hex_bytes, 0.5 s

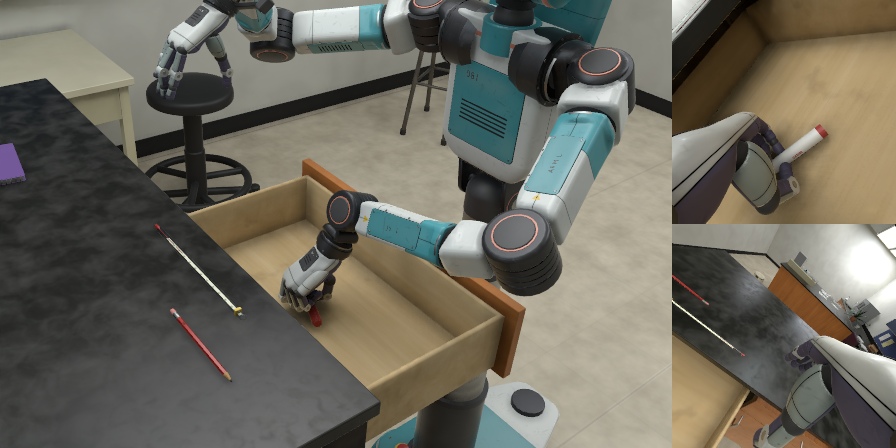R -220 497 1176, 0 100 0, -80 0 -60, 93, tips 15 -10 122, 21 103 119, 4 105 123, -13 105 119, -28 101 98. L -12 864 1035, 17 98 5, 94 -18 27, 0, tips 18 -34 104, 19 -60 104, 6 -34 83, -8 -31 75, -17 -31 66. Camera 1810, 2 55 84, 100 -4 0

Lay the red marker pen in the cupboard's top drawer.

80080080080080080000080080080080080080080080080080080080080080080080385763A800800800FF48008008008008008008048177B38038127BC7FA80C7B9
